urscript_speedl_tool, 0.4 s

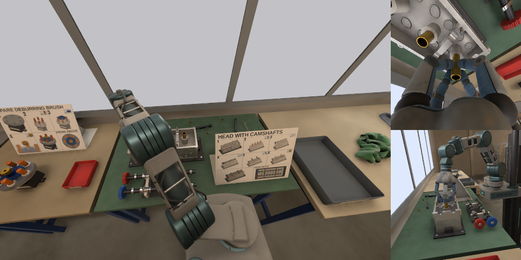R -318 555 449, -14 98 14, -99 -13 -8, 17, tips 0 -18 157, 18 0 157, 0 18 156, -17 0 157. Base. Head -6 49. Camera 744, 0 75 66, 100 0 0

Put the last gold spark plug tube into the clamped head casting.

speedl(in_tool([0.011, -0.008, 0.070, 0.00, 0.00, 0.00]), a=5)
rq_move(251)
set_thumb([0.000, 0.000, 0.000])
set_index([-0.002, 0.000, 0.000])
set_middle([0.000, 0.000, 0.000])
set_ring([0.000, 0.003, 0.000])
set_base([0.000, 0.000, 0.000])
set_head([0.00, 0.00])
